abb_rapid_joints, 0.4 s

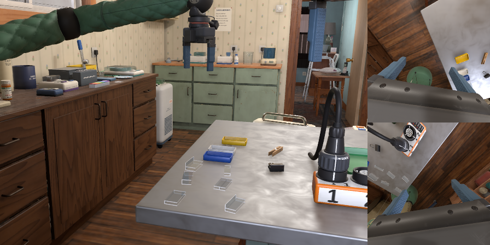R joints 3 109 12 101 112 -100 15, 589 -664 279, 0 0 -100, 0 -100 0, 110. L joints 106 22 -90 81 103 -98 60, 852 1 210, 0 0 -100, 0 -100 0, 110. Torso joints 458. Camera 115 -923 300, 58 78 -23, 81 -59 1
T_ROB_R: MoveAbsJ [3.0,109.3,11.6,101.3,111.8,-99.5,14.7], vmax, fine, tool0;
T_ROB_R: g_MoveTo 110.0;
T_ROB_L: MoveAbsJ [105.9,22.4,-90.1,81.5,103.4,-97.6,60.0], vmax, fine, tool0;
T_ROB_L: g_MoveTo 110.0;
Set_torso [457.7];

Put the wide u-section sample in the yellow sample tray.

T_ROB_R: MoveAbsJ [3.5,109.0,11.4,102.3,111.8,-99.6,15.0], vmax, fine, tool0;
T_ROB_R: g_MoveTo 62.2;
T_ROB_L: MoveAbsJ [105.8,22.4,-90.1,81.6,103.4,-97.7,60.1], vmax, fine, tool0;
